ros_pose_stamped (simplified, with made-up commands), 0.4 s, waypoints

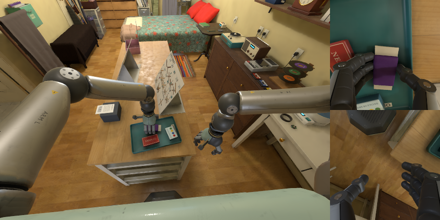R 371 -242 915, -1 0 -100, 76 65 0, 69, tips 0 -44 145, 23 42 147, 0 43 147, -23 42 147. L 557 51 843, 1 1 -100, 100 -9 1, 44, tips 0 31 145, 23 -30 147, 0 -30 147, -23 -31 147. Base. Head -5 50. Camera 129 -7 1532, 63 -5 -77, -8 -100 0
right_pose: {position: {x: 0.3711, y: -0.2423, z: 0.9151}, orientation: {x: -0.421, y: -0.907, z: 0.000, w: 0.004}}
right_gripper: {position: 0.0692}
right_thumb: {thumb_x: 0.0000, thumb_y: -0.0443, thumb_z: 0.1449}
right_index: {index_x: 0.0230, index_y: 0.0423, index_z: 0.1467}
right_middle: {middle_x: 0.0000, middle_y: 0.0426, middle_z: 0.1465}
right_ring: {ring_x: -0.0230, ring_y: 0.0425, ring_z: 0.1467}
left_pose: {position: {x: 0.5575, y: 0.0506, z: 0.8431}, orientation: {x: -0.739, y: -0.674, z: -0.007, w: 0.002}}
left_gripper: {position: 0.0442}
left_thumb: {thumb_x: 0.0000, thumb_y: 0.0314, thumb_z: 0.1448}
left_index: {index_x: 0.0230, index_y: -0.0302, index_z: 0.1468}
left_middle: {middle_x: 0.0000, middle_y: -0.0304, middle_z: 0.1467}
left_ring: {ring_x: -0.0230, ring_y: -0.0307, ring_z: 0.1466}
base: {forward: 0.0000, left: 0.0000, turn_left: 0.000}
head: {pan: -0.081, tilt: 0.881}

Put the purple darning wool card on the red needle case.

right_pose: {position: {x: 0.3711, y: -0.2424, z: 0.9151}, orientation: {x: -0.421, y: -0.907, z: 0.000, w: 0.004}}
right_gripper: {position: 0.0694}
right_thumb: {thumb_x: 0.0000, thumb_y: -0.0446, thumb_z: 0.1449}
right_index: {index_x: 0.0230, index_y: 0.0422, index_z: 0.1465}
right_middle: {middle_x: 0.0000, middle_y: 0.0424, middle_z: 0.1466}
right_ring: {ring_x: -0.0230, ring_y: 0.0425, ring_z: 0.1466}
left_pose: {position: {x: 0.5430, y: 0.0527, z: 0.8902}, orientation: {x: -0.721, y: -0.693, z: -0.007, w: 0.002}}
left_gripper: {position: 0.0294}
left_thumb: {thumb_x: 0.0000, thumb_y: 0.0189, thumb_z: 0.1419}
left_index: {index_x: 0.0230, index_y: -0.0226, index_z: 0.1455}
left_middle: {middle_x: 0.0000, middle_y: -0.0227, middle_z: 0.1455}
left_ring: {ring_x: -0.0230, ring_y: -0.0245, ring_z: 0.1456}
